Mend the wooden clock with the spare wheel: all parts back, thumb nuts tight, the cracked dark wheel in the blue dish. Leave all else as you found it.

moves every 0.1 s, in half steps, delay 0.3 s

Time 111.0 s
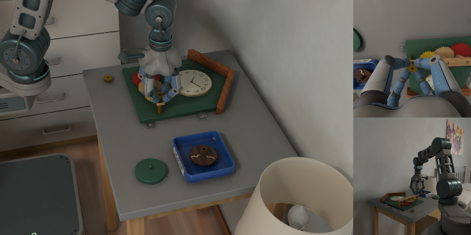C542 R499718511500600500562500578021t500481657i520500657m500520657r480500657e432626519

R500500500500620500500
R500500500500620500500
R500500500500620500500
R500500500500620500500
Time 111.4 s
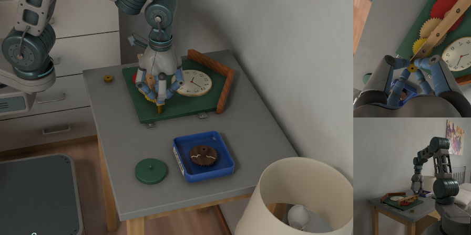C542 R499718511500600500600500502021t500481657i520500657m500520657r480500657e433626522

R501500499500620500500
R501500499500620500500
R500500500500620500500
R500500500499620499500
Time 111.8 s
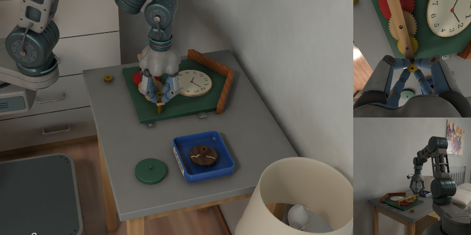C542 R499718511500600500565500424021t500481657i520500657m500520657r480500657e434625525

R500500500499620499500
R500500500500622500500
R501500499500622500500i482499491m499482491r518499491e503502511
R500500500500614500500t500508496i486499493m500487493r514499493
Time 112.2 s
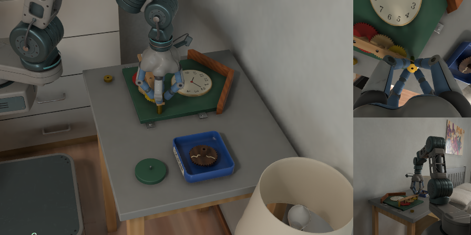C542 R499718511500600500483500401021t500481657i520500657m500520657r480500657e435625529

R499500499500576500500t500503499i495500498m500495498r505500498
R500500500500532500500t500499500i501500500m500501500r499500500
Rt500497500i503500500m500503500r497500500
R499500499500486500500t500495500i505500500m500505500r496500500
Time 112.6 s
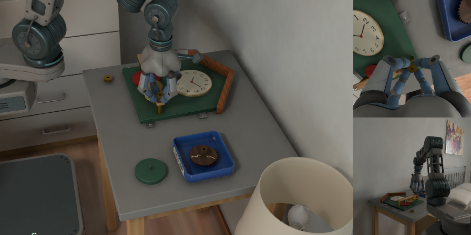C542 R499718511500600500414500449021t500481657i520500657m500520657r480500657e435626532

R500502500500444500500
R500500500500404500500i502500500m500502500r497500500
R500500500500384500500i501500500m500501500
R500500500500380500500t500499500i501500500r498500500
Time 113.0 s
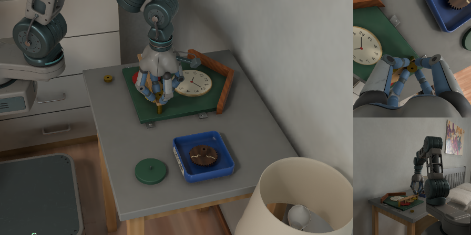C542 R499718511500600500409500459027t500477657i523500657m500523657r477500658e435626533

R500500500500380500500
R500500500500380500500
R500500500500380500500
R500500500500380500500
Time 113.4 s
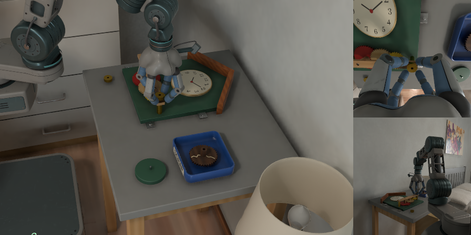C542 R499718511500600500464500407032t500475657i526500657m500526657r474500658e435625530

R500498500500380500500e493500475
R500498500500380500500
R499500499500380500500
R500500500500380500500
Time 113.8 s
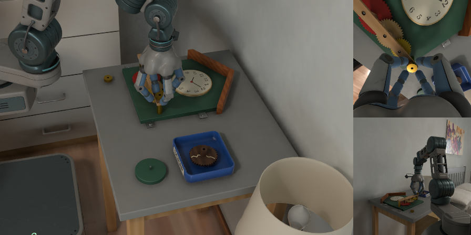C542 R499718511500600500539500408033t500474657i526500657m500526657r474500658e434625527

R500500500500380500500
R500500500501380501500
R500500500501380501500
R500500500500380500500
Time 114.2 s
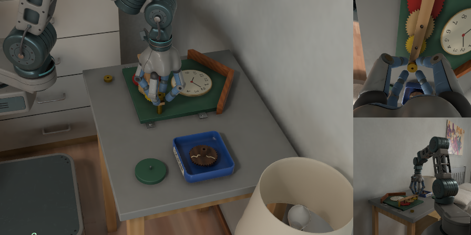C542 R499718511500600500596500471033t500474657i526500657m500526657r474500658e432626522

R500500500499380499500
R500500500500380500500
R500500500500380500500
R500500500500380500500
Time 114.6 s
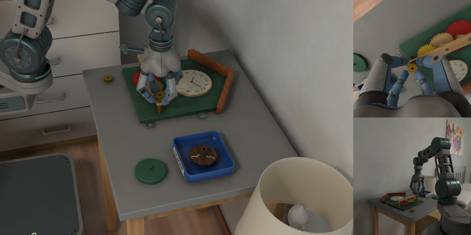C542 R499718511500600500576500565033t500474657i526500657m500526657r474500658e432626519

R499498501500380500500
R500498500500380500500
R500500500500380500500
R500500500500386500500t500505500i496500500m500496500r505500500
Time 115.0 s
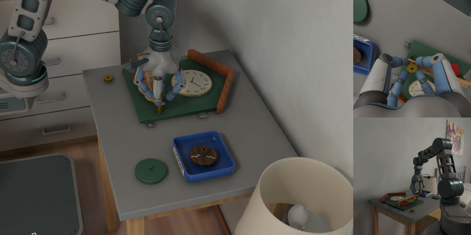C542 R499718511500600500499500600033t500474657i526500657m500526657r474500658e432627516

R500500500500420500500
R500500500500460500500t500505500i495500500m500496500r505500500
R500500500500486500500t500505500i495500500m500496500r505500500
Rt500500499i495500500m500496500r501500500
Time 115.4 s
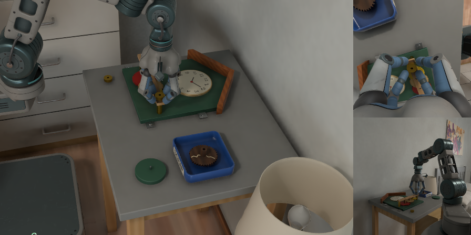C542 R499718511499600500423500564032t500475657i526500657m500525657r474500658e431628515

Rt500501499i499500500m500499500r502500499
Rt500506498i494500497m500493497r509500496
Rt500511496i488500494m500488494r515500493
R499500501500526500500t500510496i488500494
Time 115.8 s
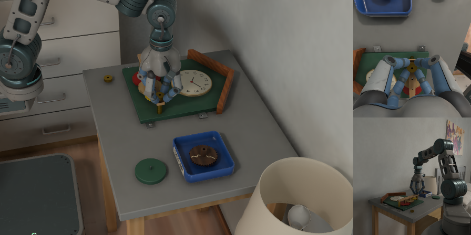C542 R499717511499600500413500549024t500478658i521500658m500521658r478500658e431628514

R499500501500572500500i488500494m500488494
R499500501500608500500i487500494m500488494r514500493e497498503
R499500501500620500500t500510495i486500493m500486493r516500492
R499498501500620500500t500511494i484500492m500484492r518500491
R499500501500622500500t500512494i483500491
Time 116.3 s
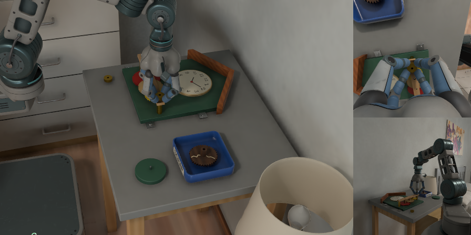C542 R499718511500600500426500568021t500480657i520500657m500520657r480500657e431627515

R499498501500622500500
R500498503500620500500
R500498503500620500500
R500498503500620500500
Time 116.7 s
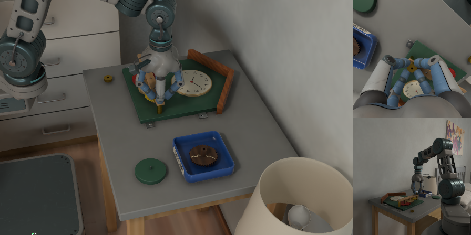C542 R499718511500600500505500600021t500480657i519500657m500520657r480500657e431627516

R500498503500620500500
R501498501500622500500
R501498501500622500500
R501498501500620500500e505500510
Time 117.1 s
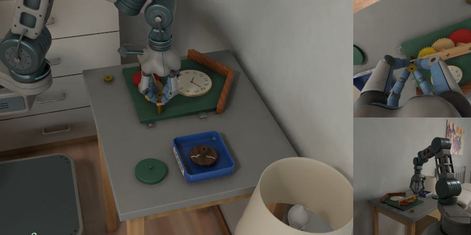C542 R499718511500600500581500559021t500480657i519500657m500520657r480500657e432626520

R501498501500620500500
R501498501501620499500
R501498501501620499500
R500498500500620500500
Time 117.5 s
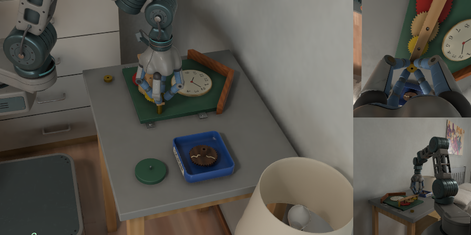C542 R499718511500600500597500475021t500480657i519500657m500520657r480500657e433626523

R500498500500622500500
R500498500500622500500t500511495m499483491r519500490
R500498500500620500500
R500498500500620500500
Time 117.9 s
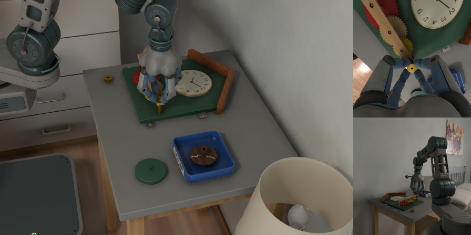C542 R499718511500600500542500409021t500481657i519500657m500520657r480500657e434625526

R500498500500620500500
R500498500499622499500
R500498500499598499500t500506498i492500496m500491496r510500496
R500498500500554500500t500499500i501500500m500500501r501500500
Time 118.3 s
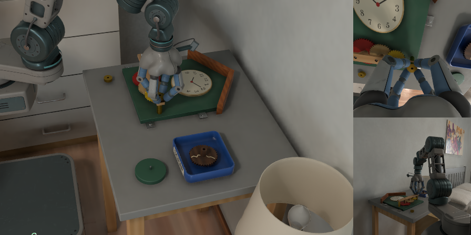C542 R499718511500600500457500410021t500480657i519500657m500520657r480500657e435626530

Rt500498500i502500500m500502500r498500500
R500500500500498500500t500496500i504500500m500504500r496500500
R500500500500468500500t500496499m500504499r496500499e495498490
R500500500500424500500t500497500
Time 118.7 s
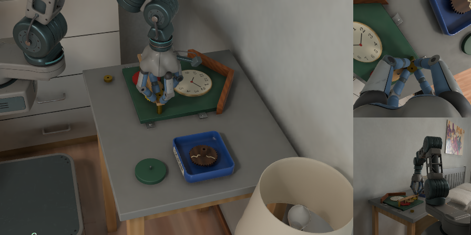C542 R499718511500600500410500456022t500480657i520500657m500521657r479500658e436626533

R499500499500392500500t500498500i502500500r498500500
R499500501500382500500i502500500m500501500
R500500500500380500500t500499500r499500500
R500500500500380500500
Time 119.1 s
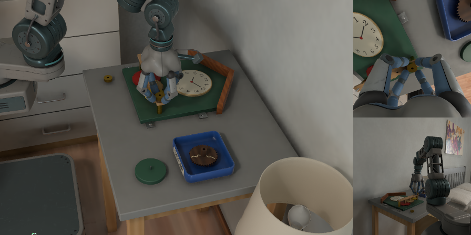C542 R499718511500600500418500443030t500476657i524500657m500524657r476500657e435626532

R500500500500382500500
R500500500500382500500
R499500499500382500500e493502475
R500500500500382500500
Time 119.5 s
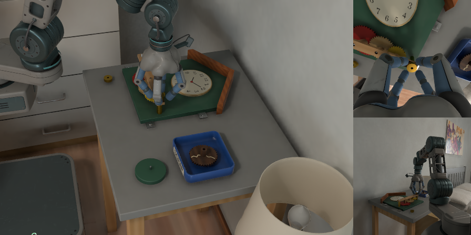C542 R499718511500600500500500400033t500474657i526500657m500526657r474500657e434625528

R499500499501380501500
R500500500501380501500
R500500500500382500500
R500500500500382500500
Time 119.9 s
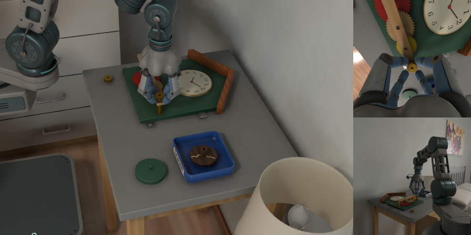C542 R499718511500600500576499435033t500474657i526500657m500526657r474500657e433626524

R500500500500382500500
R500500500500382500500
R500500500500382500500
R500500500500380500500
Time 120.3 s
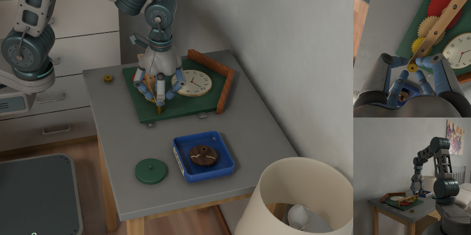C542 R499718511500600500599500517033t500474657i526500657m500526657r474500657e432626521

R500500500500380500500
R500498500500382500500
R500500500500382500500
R500500500500382500500
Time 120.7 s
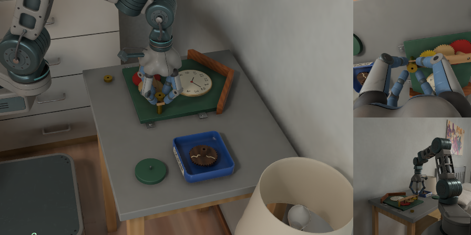C542 R499718511500600500550500586033t500474657i526500657m500526657r474500657e432627518

R500500500500382500500
R499500501500382500500
R499500501500402500500t500504500i496500500m500496500r505500500
R500500500501440499500
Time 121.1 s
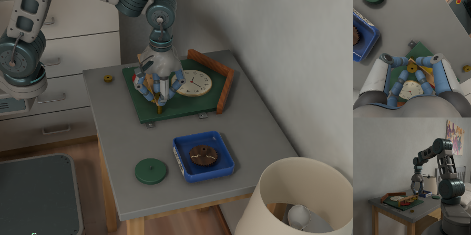C542 R499718511500600500467500594033t500474657i526500657m500526657r474500657e432627516

R500500500501474499500t500504500i496500500
Rt500504500i496500500m500496500r505500500
Rt500499500i496500500r500500501
Rt500499500i501500500m500496500r499500500
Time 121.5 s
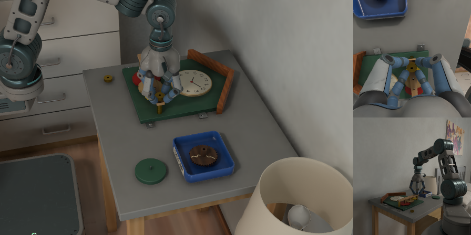C542 R499718511500600500415500552028t500477657i523500657m500523657r477500657e431628514

R500500500t500504498i494500497m500495498r507500497
R500500500500508500500t500509496i488500494m500490494r514500493
R500500500500548500500t500508497i489500495m500490495r512500495
R500498500500594500500t500508497i488500495m500489494r513500494
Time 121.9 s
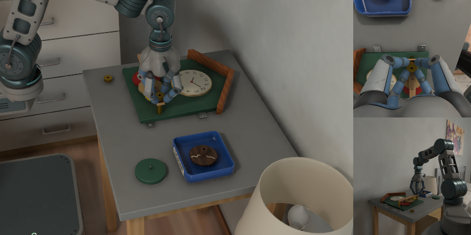C542 R499718511500600500413500549025t500477657i522500658m500520658r478500658e431628514

R500498500499616501500i488500494m500488494e502498504
R501498501499620501500t500509496i486500493m500486493r515500492
R501498501500622500500t500511495i484500492m500485492r517500491
R501498501500622500500m500484492r518500491
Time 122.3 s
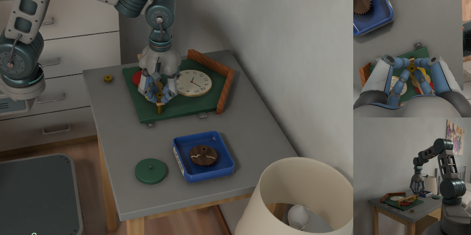C542 R499718511500600500443500582022t500479657i520500657m500520656r480500657e431627515

R501498501500620500500i483500492
R501498501500620500500
R501498501500620500500
R501498501500622500500
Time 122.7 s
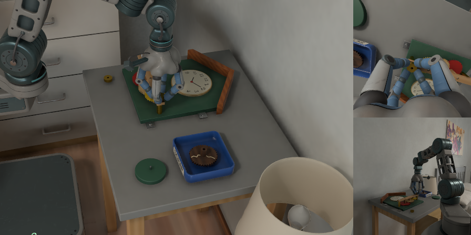C542 R499718511500600500528500596021t500479657i520500657m500519656r480500657e432627517

R500498500500622500500
R500498500500620500500
R501498499500620500500
R501498499500620500500
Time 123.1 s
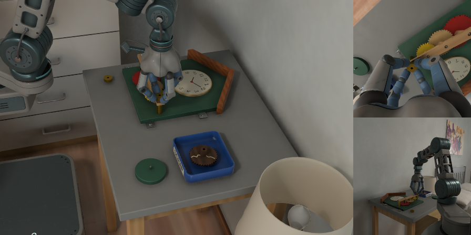C542 R499718511500600500592500539021t500479657i520500657m500519656r480500657e433626520

R500498500500622500500e502498510
R500498500500622500500
R501498499500620500500
R500498500499620499500
